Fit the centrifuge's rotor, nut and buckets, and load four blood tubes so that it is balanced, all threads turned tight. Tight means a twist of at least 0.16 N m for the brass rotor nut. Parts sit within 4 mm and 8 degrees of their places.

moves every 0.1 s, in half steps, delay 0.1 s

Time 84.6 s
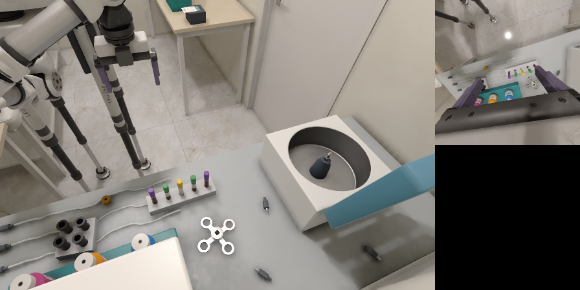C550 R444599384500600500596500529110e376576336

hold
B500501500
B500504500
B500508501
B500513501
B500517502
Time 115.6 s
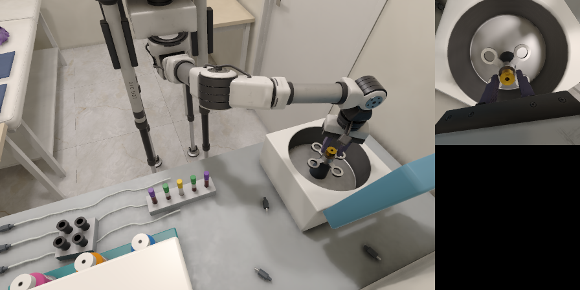C550 R589649372500600500400500509037e498591371

R500502500498392500500
R500500500498394500500
R500500500500394500500
R500500500500394500500
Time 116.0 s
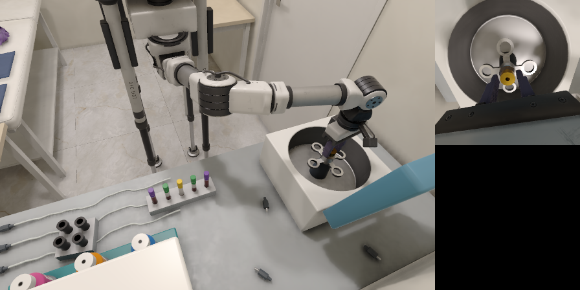C550 R589650372500600500417500444037e498593370

R500500500500394500500
R500500500500392500500
R500500498498392500500
R500500500498394500500
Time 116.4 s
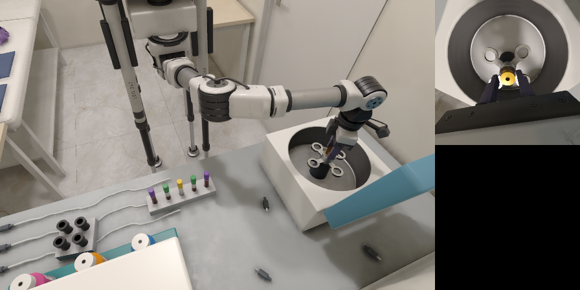C550 R589650372500600500481500402037e498596369

R500500500500394500500
R500500500500392502500
R500500500500392500500
R500500502500394500500
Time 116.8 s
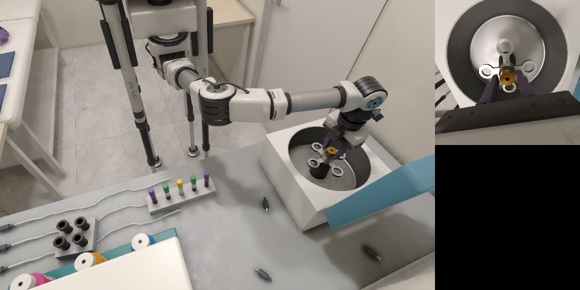C550 R589649371500600500556500417037e499599369

R500500500498394500500
R500500500498394500500
R500500500500394500500
R500500498500392500500
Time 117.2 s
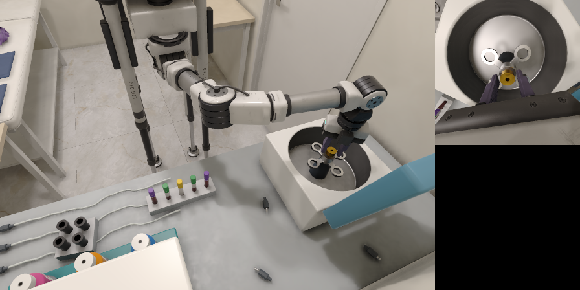C550 R589650372500600500600500491037e499601368

R500500500500392500500
R500500500500394502500
R500500500500412502500
R500500500500434500500
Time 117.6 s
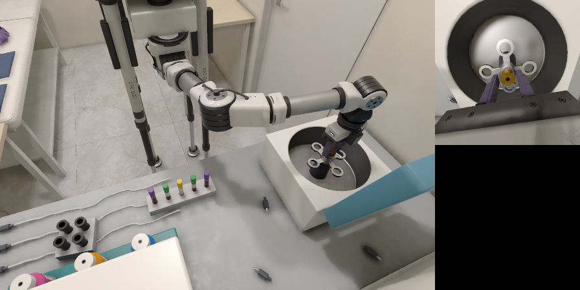C550 R589649371500600500578500563037e500603368

R500500500500462500500
R500500500498484500500
hold
R500500500500500500481
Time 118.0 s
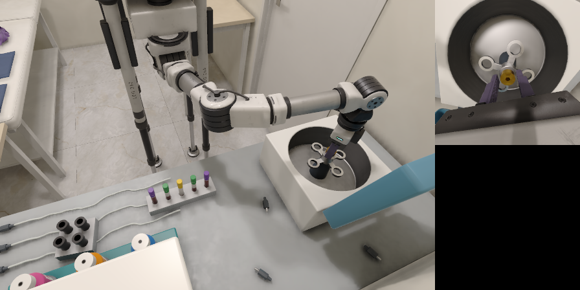C550 R589650371500600500560500580037e500603368

hold
hold
hold
hold
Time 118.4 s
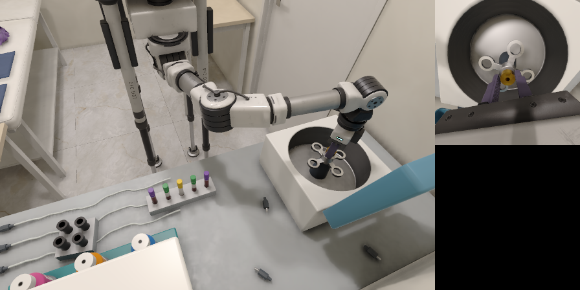C550 R589650372500600500560500580027e500603368

hold
R500500500500502500500
R500500500500518500500
R500500500500540500500
R500500500500570500500
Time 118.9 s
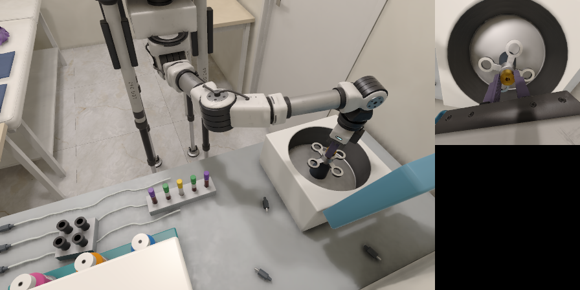C550 R589650372500600500571500570027e500603368

R500500500500594500500
R500500500500604498500
R500500500500606498500
R500500500500608500500
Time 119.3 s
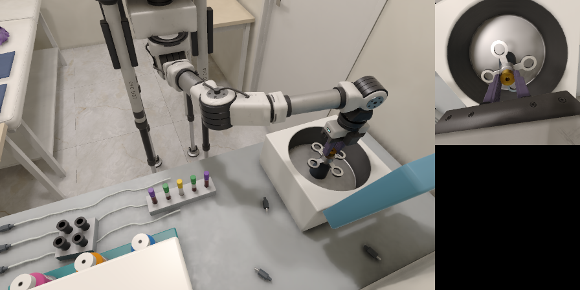C550 R589650372500600500599500515027e499602368

R500500500500608500500
R500500500500608498500
R500500500500608498500
R500500500500608498500
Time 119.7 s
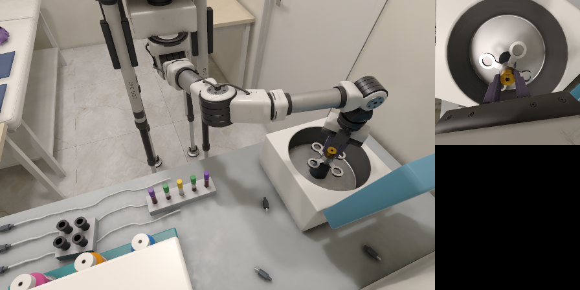C550 R589650372499600500574500433027e499599369

R500500500500608498500
R500500500500608498500
R500500500500608498500
R500500500500608498500
